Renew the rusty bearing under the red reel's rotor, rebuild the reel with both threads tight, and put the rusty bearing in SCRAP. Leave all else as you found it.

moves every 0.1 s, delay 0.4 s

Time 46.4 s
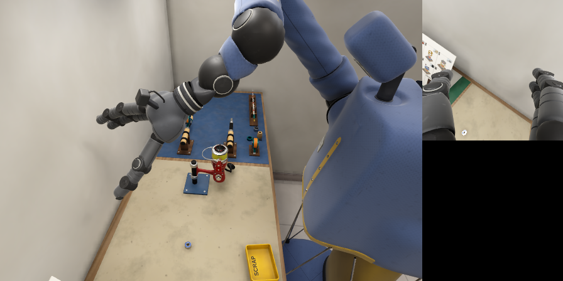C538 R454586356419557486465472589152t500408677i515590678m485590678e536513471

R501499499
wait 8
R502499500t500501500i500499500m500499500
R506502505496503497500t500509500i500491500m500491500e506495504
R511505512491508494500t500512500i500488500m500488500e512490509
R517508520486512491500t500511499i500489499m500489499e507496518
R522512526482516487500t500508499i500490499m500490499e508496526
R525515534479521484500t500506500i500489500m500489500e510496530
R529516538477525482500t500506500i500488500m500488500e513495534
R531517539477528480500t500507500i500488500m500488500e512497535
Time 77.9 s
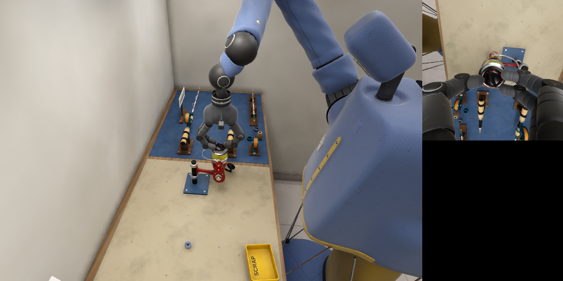C538 R511643430500600500400500507028t500473659i515524660m485523660e557512522

hold
R485499503501501500500
R468499508500503500500e493501494
R455500511500506500500e503486477
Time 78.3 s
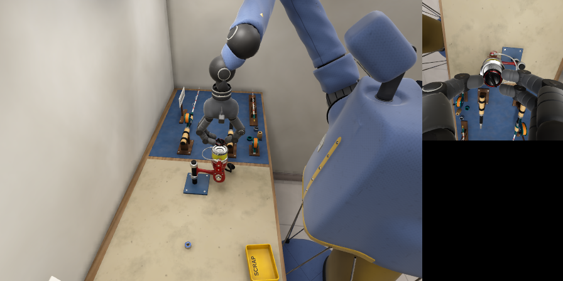C538 R511638430500600500400500507028t500473659i515524660m485523660e560510522

R449500513500508500500e508477463
R447498513501509501500e501485465
R446498514501509501500e489497475
R445501515500510501500e480507484
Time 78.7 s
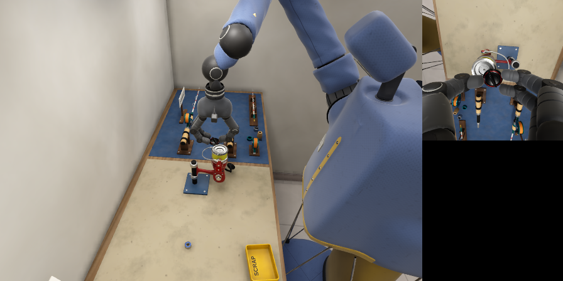C538 R504638432500600500400500509028t500473659i515524660m485523660e559510520

R447506515500510501500e474514490
R453520512500510502500e468521494
R463533509500511502500
R478546505501511501500
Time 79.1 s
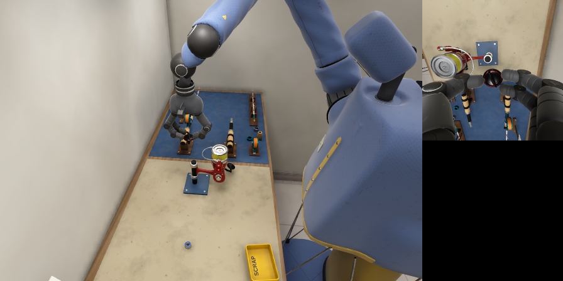C538 R478638439501600500403501524028t500473659i515524660m485523660e556505504

R492553501501509501500
R500556499500508502500
R502556498500507501500
R502554498500505501500
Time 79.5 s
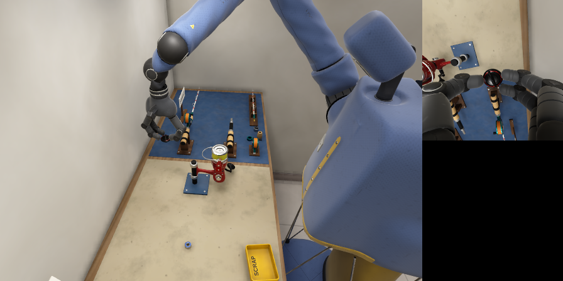C538 R458649445501600500408501540028t500473659i515524660m485523660e541515503

R501549498500504501500
R502537499e482523500
R502525499
R502514498
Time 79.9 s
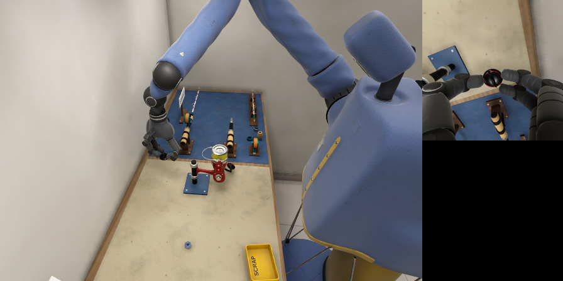C538 R457671445501600500413501549028t500473659i515524660m485523660e532526505

R501509499t500509495i500493497m500494498
R500504500t500503498i500498499m500498499
Rt500499500i500501500m500501500
Rt500498500i500502500m500502500
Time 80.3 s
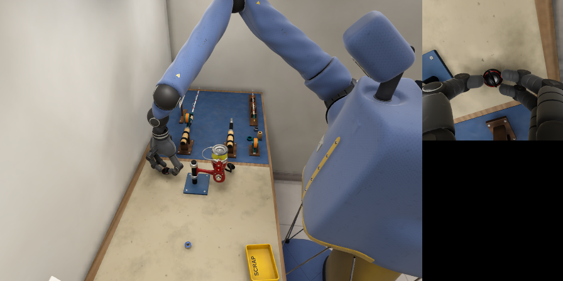C538 R457690445500600500415500552028t500473659i515524660m485523660e523536505

R501499499t500496500i500504500m500504500
Rt500493500i500507500m500508500
Rt500495500
Rt500498500
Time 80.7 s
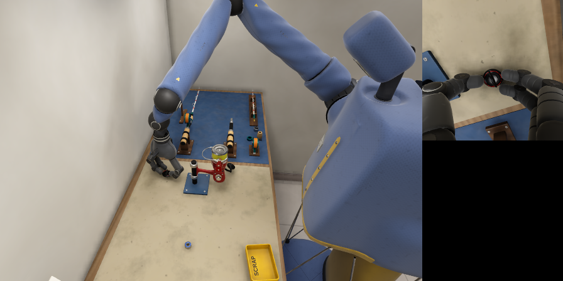C538 R457691445500600500415500552029t500473659i515525660m485524660e523537505

hold
hold
R501492499
R501483499
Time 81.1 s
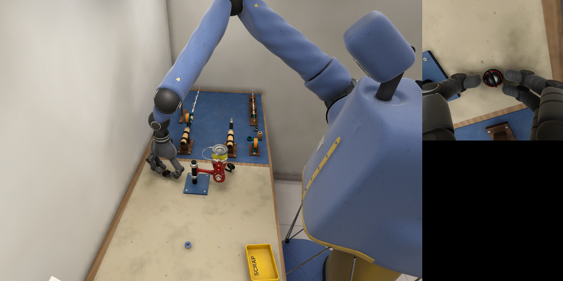C538 R457692445500600500415500552042t500467658i515531661m485531660e523537505

R500473499500501500500
R500465498500504500500
R501456498500514500500
R501449499501525500500
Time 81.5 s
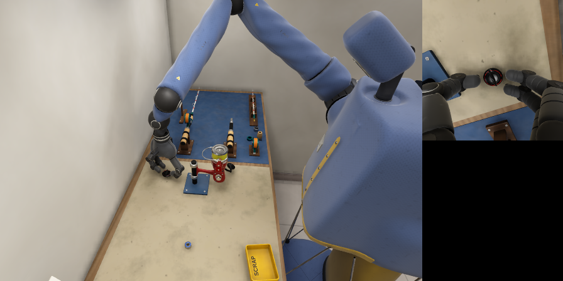C538 R457689445500600500415500552042t500467658i515532661m485532660e523537505

R500446499500534500500e518483506
R500447498500539499500
R501447498500541499500
R504450498501543499500
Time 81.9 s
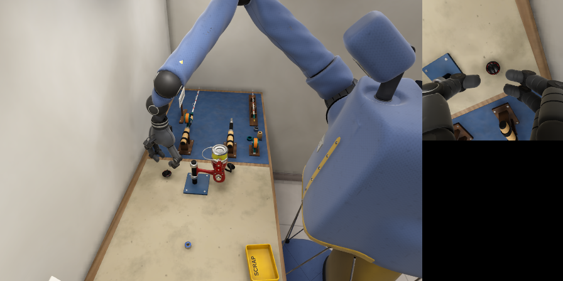C538 R458673445499600500424500565042t500467658i515532661m485532660e530529507

R512455496501544499500
R520461493500543500500
R528470490500542500500e509501518
R535479489501542499500
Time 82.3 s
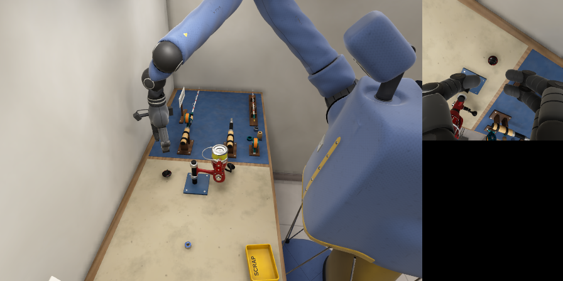C538 R458647445500600500482500598042t500467658i515532661m485532660e540521512

R538489488501540499500
R540495487500539499500
R542498487500538499500
R542499487500536499500e504505513
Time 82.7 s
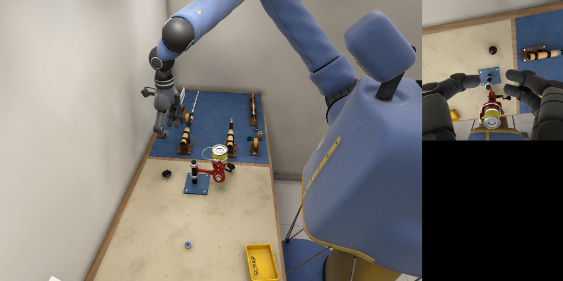C538 R468634442499600500539501592042t500467658i515532661m485532660e545519518

R543500486500535499500e505504511
R546500485500534499500e504504511
R547501486500531499500e503504510
R541501487500524498500e502503508
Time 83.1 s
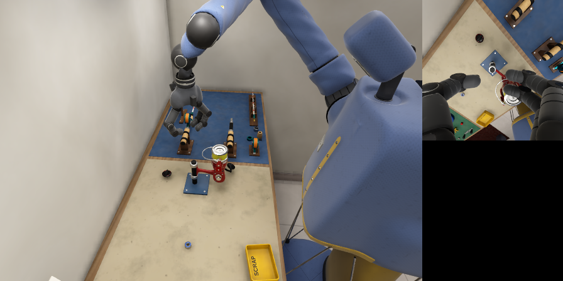C538 R488632437499600500587501549042t500467658i515532661m485532660e548521527

R532501490500516498500e502503506
R517500494500508499500e501502504
hold
R501500498
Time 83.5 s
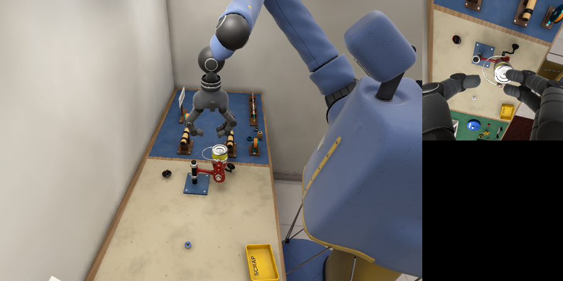C538 R505632432499600501600501508042t500467658i515532661m485532660e550522529

hold
hold
hold
R501499498
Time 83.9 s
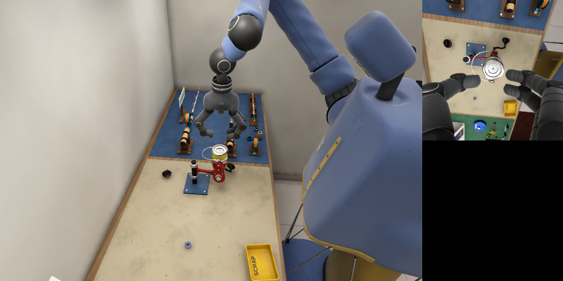C538 R511632431499600501600501497042t500467658i515532661m485532660e551522530

hold
R500499498
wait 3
Rt500497504i500503503m500503503
Rt500487512i500516513m500516513
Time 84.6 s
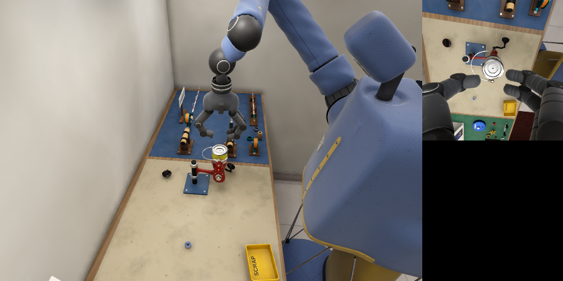C538 R511632430500600500600500498042t500467658i515532661m485532660e551522530

Rt500468519i500538519m500538519
Rt500453514i500547513m500547513
Rt500457505i500538504m500538504
hold
Rt500490498i500508499m500508499
Ri500502499
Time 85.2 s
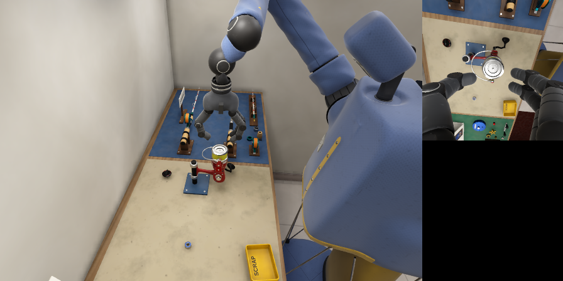C538 R511632430500600500600500498077t500451672i515551675m485551675e551522530

Rt500500499m500500499
R501501498t500509500i500491500m500491500
R501503499500501500500t500512500i500489500m500489500
R501504499t500511500i500489500m500489500
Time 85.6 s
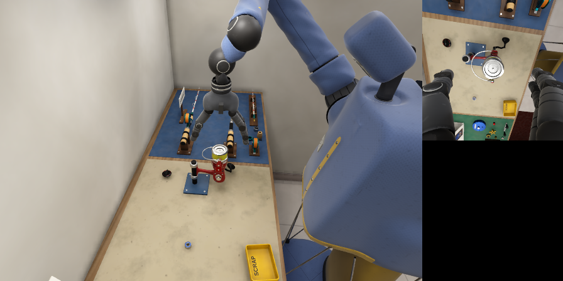C538 R511632430500600500600500498152t500408677i515590679m485590679e551522530

R501505499500502500500t500508499i500490499m500490499
R501505498500502500500t500506499i500490499m500490499
R501504498500502500500t500506500i500489500m500489500
R501504499500502500500t500507500i500488500m500488500
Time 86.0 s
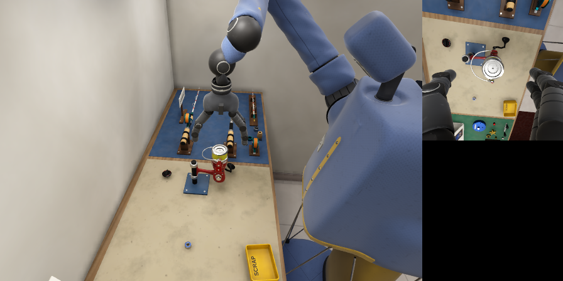C538 R511633430500600500600500497143t500416677i515582679m485582679e550522530

R501505499500502500500t500507500i500488500m500488500
R501505499500503500500t500508500i500488500m500488500
R501505499500503500500t500508500i500488500m500488500
R501505499500502500500t500509500i500489500m500489500
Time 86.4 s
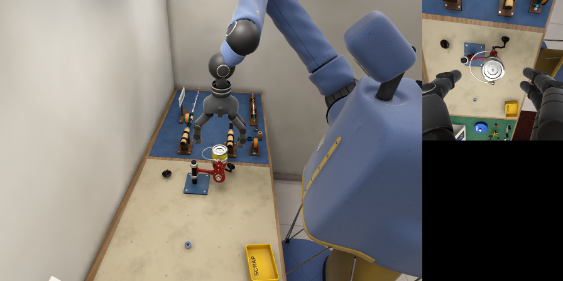C538 R511636430500600500600500494117t500427677i515567678m485567678e548524530

R500504499500502500500t500509500i500495500m500495500
R500504499500502500500t500510500i500497500m500497500
R501504498500502500500t500509500
R501505498t500499500i500498500m500498500
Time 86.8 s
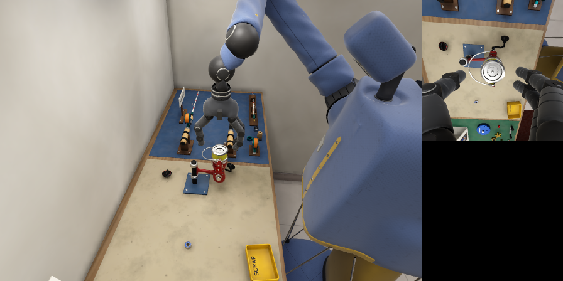C538 R511638430500600500600500490095t500436677i515553678m485553678e547526531

R501505499500501501500t500504500i500494500m500494500
R501507499t500504500i500499500m500499500e498502501
R501510499500501500500t500508499i500496499m500496499
R501512499t500502500i500502500m500502500
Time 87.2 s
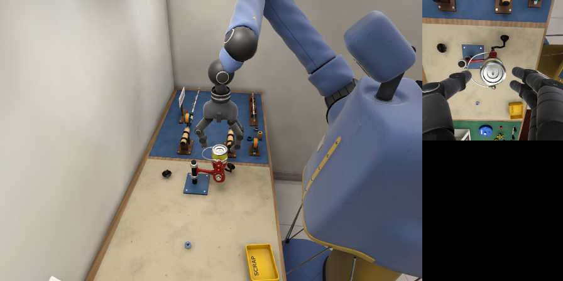C538 R511641430500600500599500487077t500448677i515547678m485547678e545528531

R501514499
R501509499
R501503498
hold
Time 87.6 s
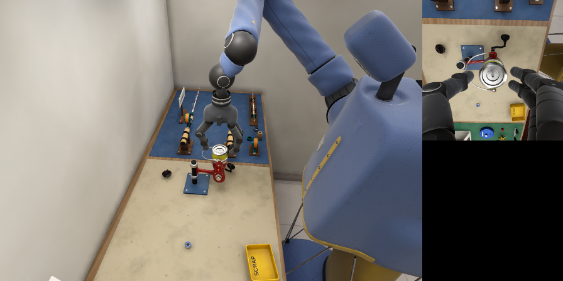C538 R511645430500600500599500486068t500453676i515544678m485544678e543529531

Rt500501500i500499500m500499500
Rt500505500i500495500m500495500
hold
Rt500505500i500495500m500495500
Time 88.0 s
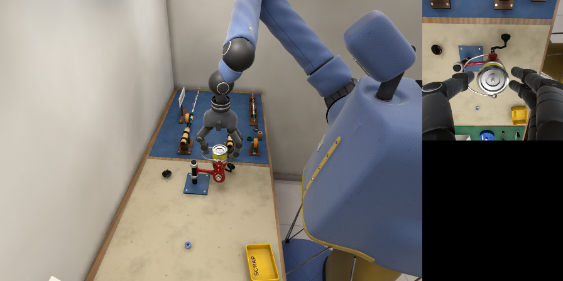C538 R511649430500600500599500486072t500452677i515546678m485546678e542531531

Rt500505500i500495500m500495500
Rt500505500i500495500m500495500
Rt500505500i500495500m500495500
Rt500505500i500495500m500495500
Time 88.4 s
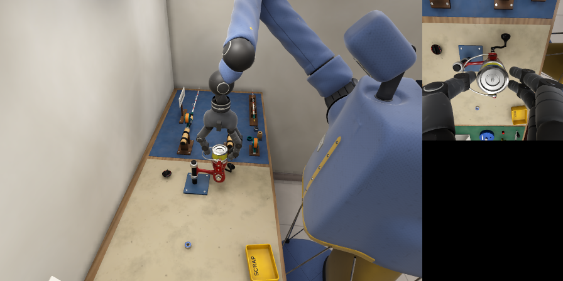C538 R511649430500600500599500486064t500456677i515542678m485542678e542531531

Rt500505500i500495500m500495500
Rt500502500i500495500m500495500
Rt500500499i500495500m500499500
Rt500506499i500497499m500496499
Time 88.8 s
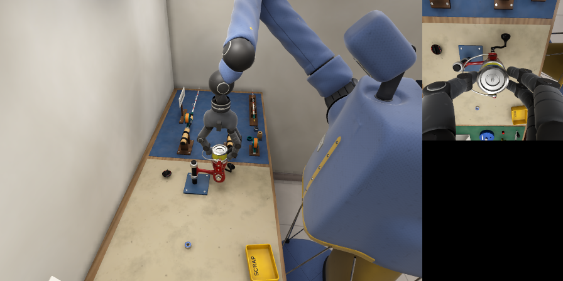C538 R511649430500600500599500486051t500462677i515536678m485536678e542531531

Rt500514497i500492498m500491498
Rt500521494i500487496m500486496
Rt500521494i500485496m500485496
R501499499t500521494i500484496m500484496
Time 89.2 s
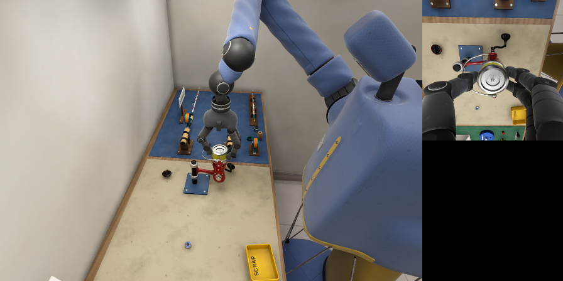C538 R511649430500600500599500486047t500463677i515532679m485533678e542531531

hold
hold
R501495499
R501490499
R501483499
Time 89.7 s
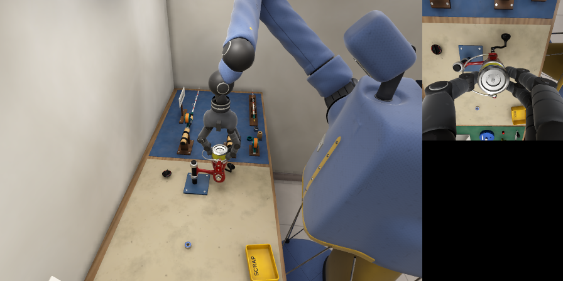C538 R511649430500600500599500486044t500465676i515532678m485532678e542531531

R501478498
R501474498e514487499
R500472499
R500471499
R500474499
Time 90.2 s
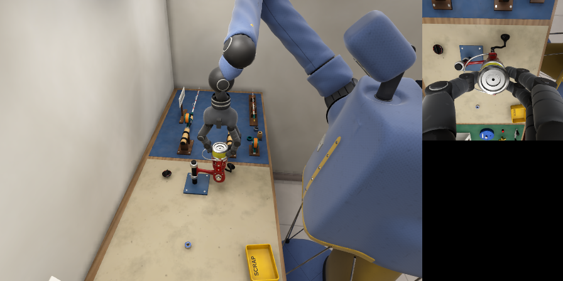C538 R511644430500600500599500486044t500465676i515532678m485532678e545528531

R500484499
hold
hold
hold
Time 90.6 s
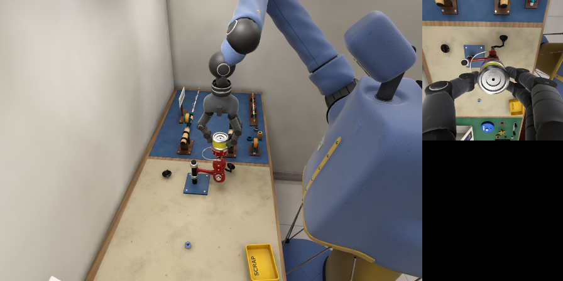C538 R511632430500600500599500486044t500466676i515532678m485532678e551522531

R501499498
hold
R499499490
R495499477
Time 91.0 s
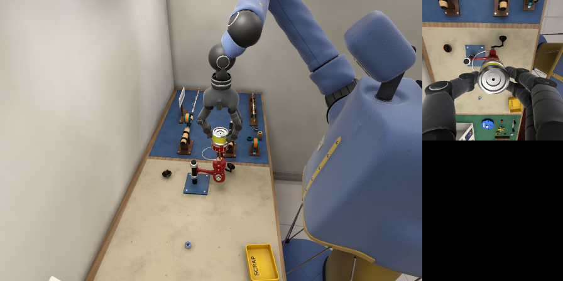C538 R511630430500600500599500486044t500466676i515532678m485532678e552522531

R491499463e482495467
R488499452e478494458
R487501448e475499456
R487506448e474503456
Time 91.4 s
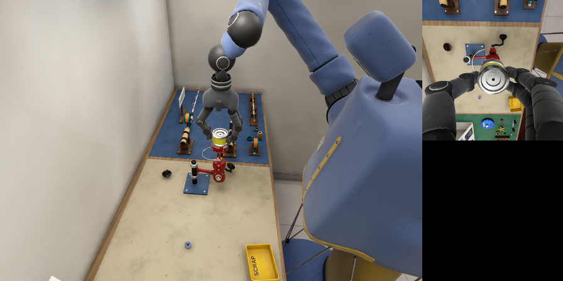C538 R511630428500600500599500486044t500466676i515532678m485532678e551522530

R489516454
R491528461
R493540472
R496548485e473526485
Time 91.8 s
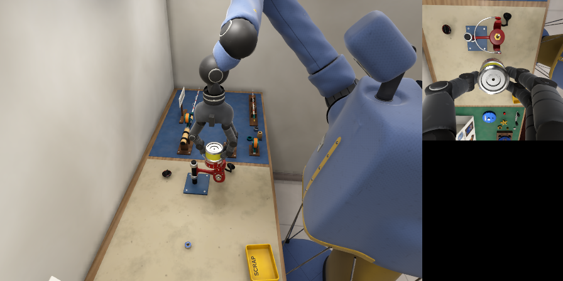C538 R505630407501600500599500486044t500466676i515532678m485532678e541519512

R499551494
R501552498
R502551499
R501547499e480528494
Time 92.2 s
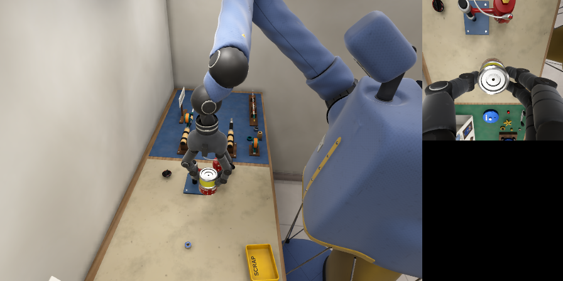C538 R501648392501600501599499486044t500466676i515532678m485532678e526528493

R501538499
R501526499
R501516500
R501511500
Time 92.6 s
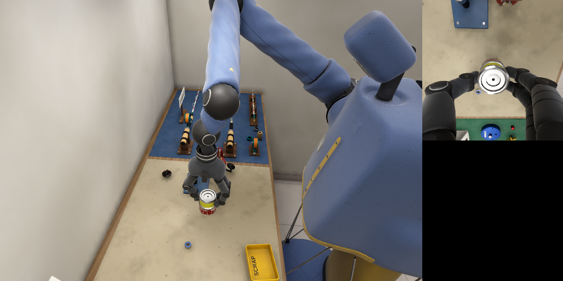C538 R501670391500600500599500486044t500466676i515532678m485532678e515541490

R501507499t500510498i500492498m500492498
Rt500499500i500499500m500499500
Rt500499500i500502500m500502500
Rt500498500i500503500m500503500
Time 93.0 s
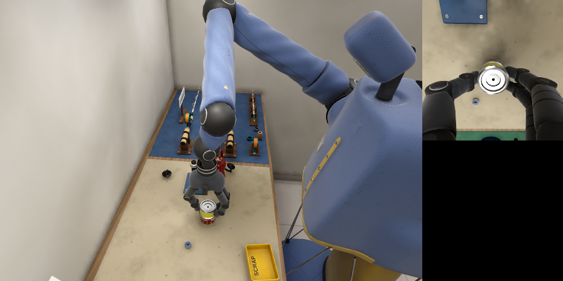C538 R501679391500600500599500486044t500466676i515532678m485532678e512546489

Rt500498500i500504500m500504500
Rt500493500i500508500m500508500
Rt500492500i500510500m500509500
hold
Ri500504500
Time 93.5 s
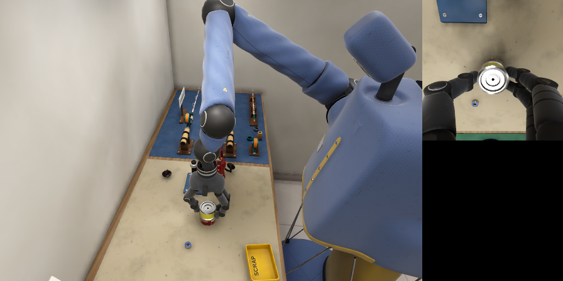C538 R501680391500600500599500486050t500462677i515534678m485535678e511548489

hold
hold
hold
hold
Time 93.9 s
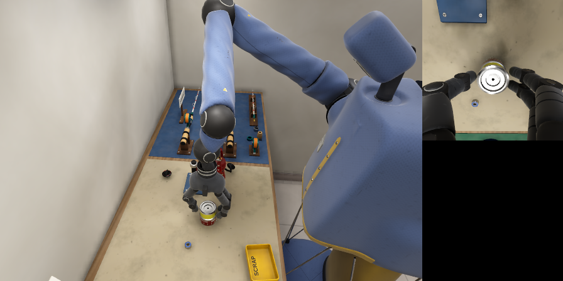C538 R501680391500600500599500486065t500455677i515543678m485543678e511548489

hold
hold
R500499499
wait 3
R501492499
R501482499t500496500i500504500m500504500
R501470499t500488500i500512500m500513500
R500461500t500480500i500520500m500520500e516476505
R500451499t500475500i500525500m500525500e521470505
R501445499t500474500i500526500m500526500e523470506
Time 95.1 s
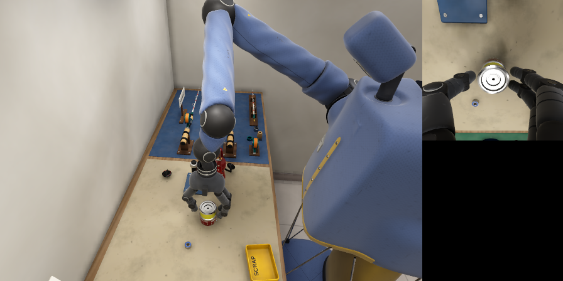C538 R501679391500600500599500486067t500454677i515544678m485544678e512547490

R501443499501500498500t500474499i500526499m500526499e524472506
R502443501500500497500t500486500i500517499m500517499e524474507
R510447508500500494500m500509500
R520454517499500492500t500495499i500502500
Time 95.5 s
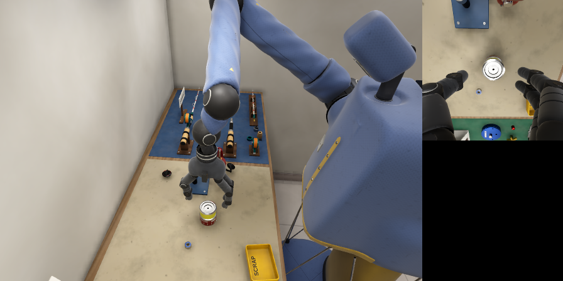C538 R501663392500600500599500486107t500434677i515564679m485564679e519536492

R531470527499500490500t500497499
R539484533499500488500t500498500m500499500e514503541
R542495536499500488500e512510544
R543501537499500488500e511515546
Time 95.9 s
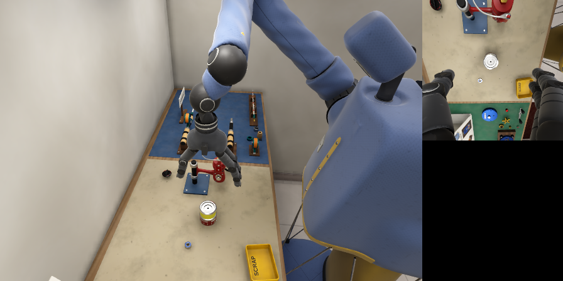C538 R504635394506600499599494486152t500411677i515590678m485591678e533523500

R543504537499500488500e511518546
R542504535499500489500e513518544
R536503530500500491500e513515537
R529503523500500494500e511511528
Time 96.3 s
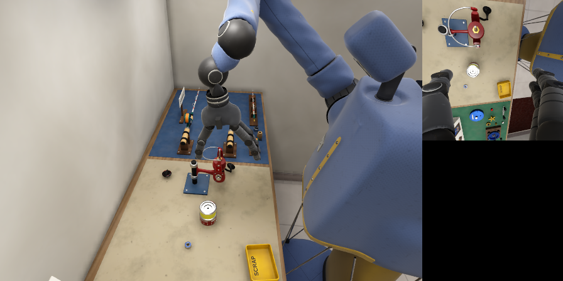C538 R519629407519598497597481486152t500408677i515590678m485590678e538524515

R517502512e506507516
hold
hold
hold
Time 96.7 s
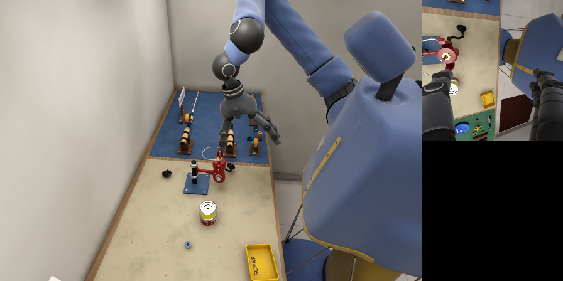C538 R538631424533594495593466487152t500408677i515590678m485590678e545532536

hold
hold
hold
hold
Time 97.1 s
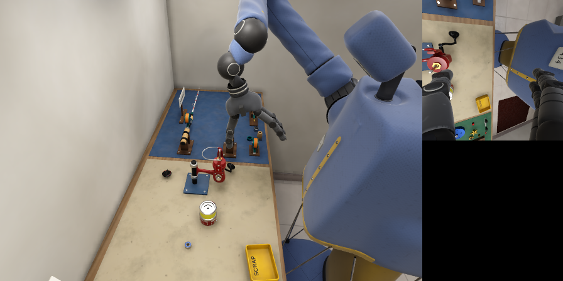C538 R540631426535594495593465487152t500408677i515590678m485590678e545533537

hold
hold
hold
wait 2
R497512496500504500500
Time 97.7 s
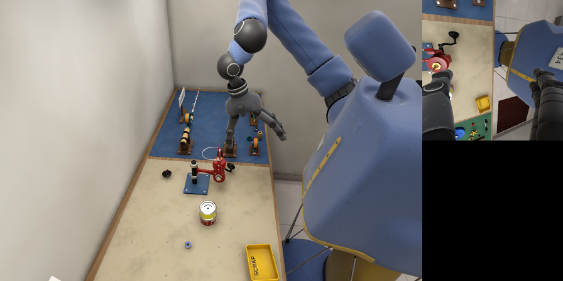C538 R540631426535593495593465487152t500408677i515590678m485590678e545533537

R494524492500508500500
R495526492500508500500
R498521492500507500500
R500517493500506500500e492514504
R500514494500505500500e494511503
R496509492
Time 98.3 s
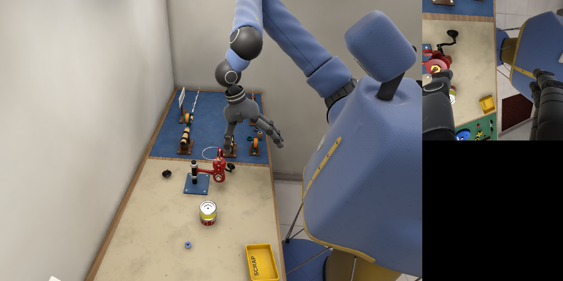C538 R538640424535593492591464479152t500408677i515590678m485590678e539539538

R492504489
R491501490
R492500494
R495500499
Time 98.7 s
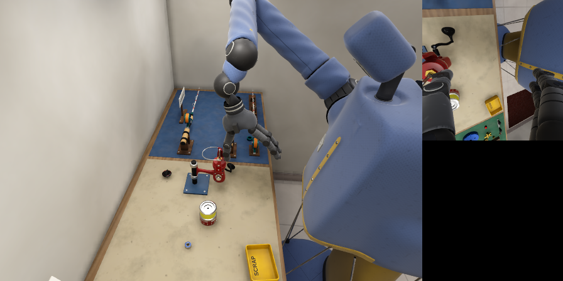C538 R537646421535593490589464472152t500408677i515590678m485590678e535544537

R498500504
R501499507
R504499509
R506499513
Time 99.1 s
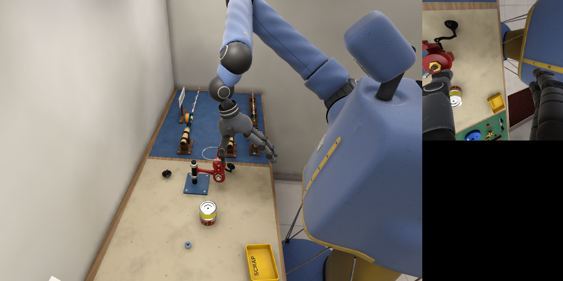C538 R533647419535593490589464472152t500408677i515590678m485590678e533544534

R506499515t500499499
R505499513t500499499
hold
hold
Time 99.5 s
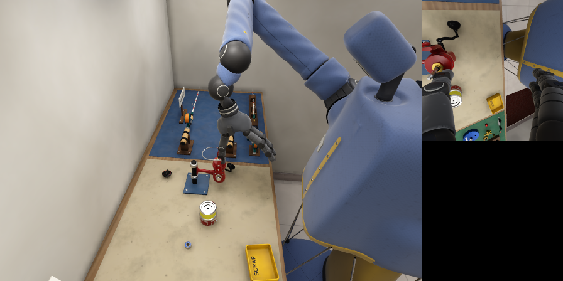C538 R534647421535593489590464477152t500409677i515590678m485590678e534545537

hold
R504499509
R506499509
R507499509
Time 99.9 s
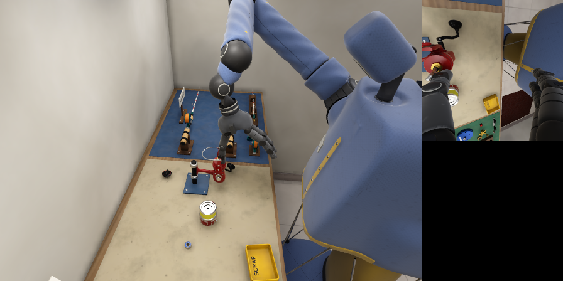C538 R534647422535593488591463483152t500407676i515590678m485590678e536545539

R506500509t500501501
R504499503504509500500
R504498496e501497499
R506498492e500497497
